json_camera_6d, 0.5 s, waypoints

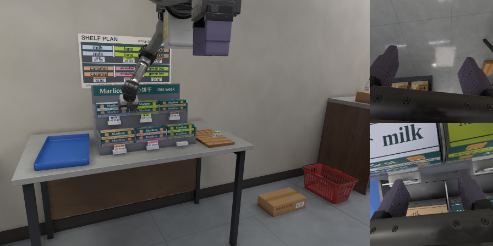R -334 -80 1458, -30 59 75, 91 -7 41, 76. L 42 -131 446, -3 97 25, -13 -25 96, 94. Base. Camera 529, 3 -97 -25
{"right": {"position": [-0.334, -0.080, 1.458], "rotation": [-0.297, -0.807, 0.510, 0.908, -0.073, 0.413], "gripper": 0.076}, "left": {"position": [0.042, -0.131, 0.446], "rotation": [-0.991, 0.007, -0.137, -0.134, -0.255, 0.958], "gripper": 0.094}, "base": [0.000, 0.000, 0.000]}

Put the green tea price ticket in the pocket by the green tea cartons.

{"right": {"position": [-0.146, -0.064, 1.532], "rotation": [-0.297, -0.808, 0.509, 0.908, -0.075, 0.412], "gripper": 0.076}, "left": {"position": [0.042, -0.131, 0.446], "rotation": [-0.991, 0.007, -0.137, -0.134, -0.255, 0.958], "gripper": 0.094}, "base": [0.000, 0.000, 0.000]}
